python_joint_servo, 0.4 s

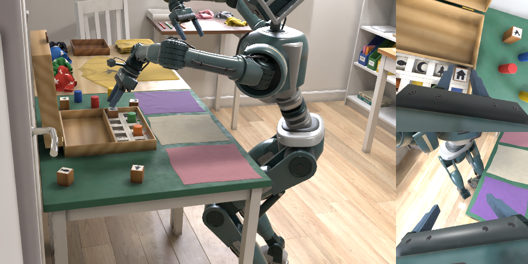R joints 128 44 -124 81 -27 112 -120, 389 -245 1009, -60 29 -74, 42 91 1, 110. L joints 108 34 -115 94 -108 74 95, 580 209 840, 44 25 -86, 50 -87 1, 40. Torso joints 249. Base. Camera -80 1869 1525, 18 -90 -41, -97 -22 6
right.servo_j([2.232, 0.767, -2.163, 1.406, -0.479, 1.963, -2.087])
right.gripper.move(0.110)
left.servo_j([1.876, 0.588, -2.008, 1.646, -1.878, 1.291, 1.650])
left.gripper.move(0.040)
torso.move(0.249)
base.move(0.000, 0.000, 0.000)

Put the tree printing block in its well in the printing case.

left.servo_j([1.961, 0.730, -2.043, 1.767, -1.857, 1.390, 1.750])
left.gripper.move(0.043)
